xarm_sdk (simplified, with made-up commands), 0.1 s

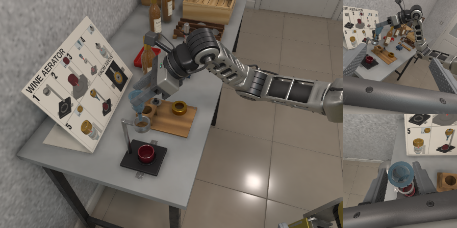R 575 -281 301, 74 5 -67, 6 -100 0, 44. L 370 96 395, 27 -96 -7, -94 -28 19, 110. Base. Camera 452 206 785, 5 -66 -75, -100 -6 -1
right.set_servo_cartesian([574.6, -281.4, 301.2, 179.8, -48.0, 3.8])
right.set_gripper_position(341)
left.set_servo_cartesian([370.3, 95.7, 394.5, 110.1, -78.4, -3.9])
left.set_gripper_position(850)
base.move(0.0, 0.0, 0.0)

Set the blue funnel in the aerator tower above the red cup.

right.set_servo_cartesian([572.3, -277.1, 261.2, 180.0, -48.0, 3.8])
right.set_gripper_position(317)
left.set_servo_cartesian([370.3, 95.1, 394.5, 110.2, -78.4, -4.1])
base.move(-0.1, 0.0, 0.0)
